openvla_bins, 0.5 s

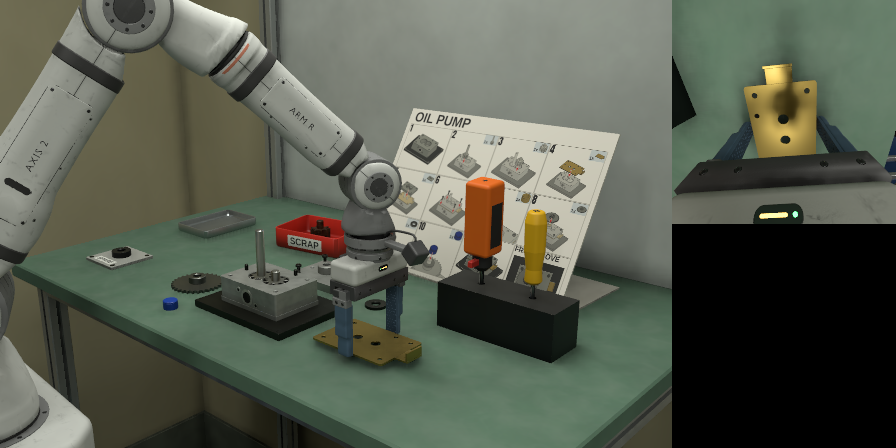R 48 157 1124, 1 96 28, -69 21 -69, 90. Camera 491, -2 -96 -29

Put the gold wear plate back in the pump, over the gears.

100 58 134 128 128 128 185
